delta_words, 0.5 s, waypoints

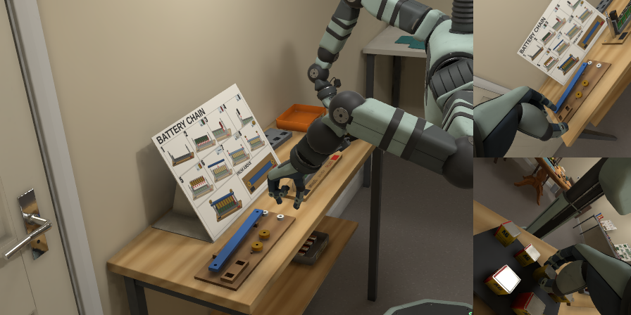R 286 779 1772, -2 100 0, 56 1 -83, 17, tips 12 24 104, 20 54 106, 6 53 106, -9 34 56. L 64 630 1079, 0 100 0, 82 -1 -57, 16, tips 13 -19 105, 13 -60 105, 5 -36 62, -9 -34 55. Base. Camera 1623, -3 43 90, 100 7 0

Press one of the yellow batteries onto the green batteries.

R up 14 close 17t504530486i497483494m499484492r500500498 L right 0 open 1t500500500i500501500m500500500r500500499 B500500500
